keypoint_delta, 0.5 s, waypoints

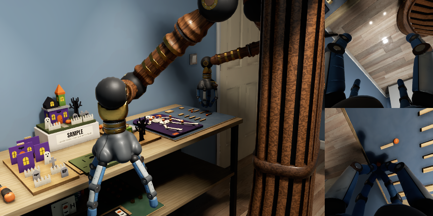R 281 500 1916, 0 100 0, -93 0 38, 24, tips 0 -22 179, 21 0 179, 0 22 179, -22 -1 179. L -135 432 730, 0 100 0, 53 0 85, 195, tips 0 110 179, 110 0 179, 0 -110 179, -110 0 179. Base. Camera 559, -1 26 97, 100 4 0

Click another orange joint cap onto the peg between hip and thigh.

R503517493505500498497500501t500500500i500500500m500500500r500500500 L500500500 B500500500
